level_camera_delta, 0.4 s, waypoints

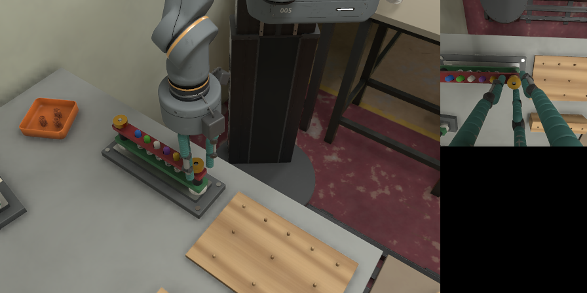R -49 625 475, 0 100 0, 99 0 15, 40. Base. Camera 737, 0 77 64, 100 0 0

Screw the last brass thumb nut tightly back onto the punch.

R501500500500390500500 B500500500
